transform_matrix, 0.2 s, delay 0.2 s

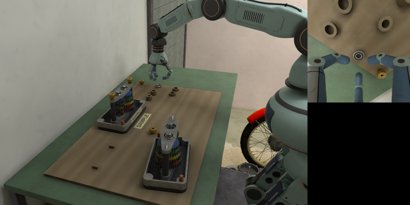R 615 -273 817, 0 1 -100, 99 14 0, 44, tips 0 -30 132, 26 15 132, -26 15 132. Base. Camera 197 990 1353, 30 -84 -45, -94 -33 -1
matrix: -0.141 0.990 -0.005 0.615 0.990 0.141 0.009 -0.273 0.010 -0.003 -1.000 0.817; gripper: 0.044; thumb: 0.000 -0.030 0.132; index: 0.026 0.015 0.132; middle: -0.026 0.015 0.132
base: 0.000 0.000 0.000

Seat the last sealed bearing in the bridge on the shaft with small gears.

matrix: -0.136 0.991 -0.002 0.615 0.991 0.136 0.006 -0.272 0.006 -0.001 -1.000 0.812; thumb: 0.000 -0.031 0.132; index: 0.025 0.015 0.132
